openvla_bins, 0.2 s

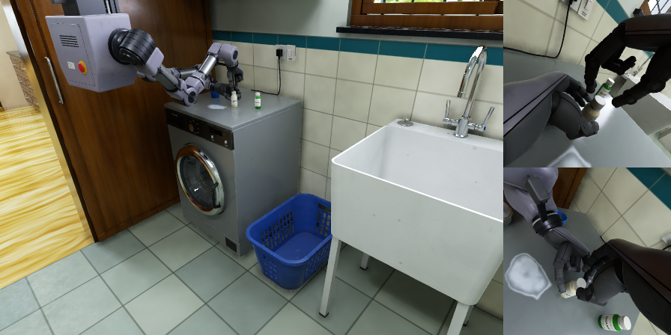R -101 -437 1712, 3 88 47, 15 -47 87, 32, tips 15 23 124, 23 70 125, 5 71 125, -11 40 66, -27 38 59. L -100 -389 1741, 44 76 -48, -88 25 -41, 40, tips 15 -20 124, 23 -76 125, 5 -76 125, -11 -40 66, -27 -37 60. Base. Camera 1384, -3 -88 -48

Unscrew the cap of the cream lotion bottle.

128 128 128 128 128 128 84 128 128 128 128 128 128 128 128 128 128 128 128 128 128 128 128 128 128 128 128 128 116 128 128 128 128 128 128 128 128 128 128 128 128 128 128 127 128 128 128
